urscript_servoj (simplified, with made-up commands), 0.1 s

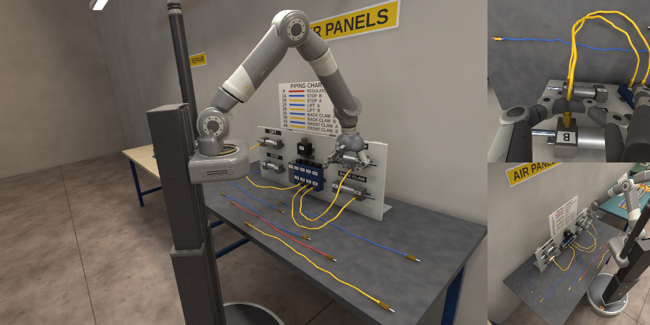R joints 2 39 21 107 -28 32 -107, 605 169 265, 14 11 -98, -64 77 -1, 0, tips 0 -11 157, 30 115 165, 0 7 159, -30 115 165. Torso joints 985. Base. Camera 197 -926 701, -5 95 -31, 99 2 -10
servoj([0.0269, 0.6833, 0.3648, 1.8746, -0.4827, 0.5531, -1.8747])
rq_move(255)
set_thumb([0.000, -0.011, 0.157])
set_index([0.030, 0.115, 0.165])
set_middle([0.000, 0.007, 0.159])
set_ring([-0.030, 0.115, 0.165])
set_torso([0.985])
set_base([0.000, 0.000, 0.0000])

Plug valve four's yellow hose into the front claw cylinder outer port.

servoj([0.0229, 0.6901, 0.3651, 1.8589, -0.4845, 0.5635, -1.8769])
set_thumb([0.000, 0.004, 0.146])
set_index([0.030, 0.107, 0.170])
set_middle([0.000, -0.018, 0.140])
set_ring([-0.030, 0.107, 0.170])
set_base([0.000, 0.000, -0.0001])
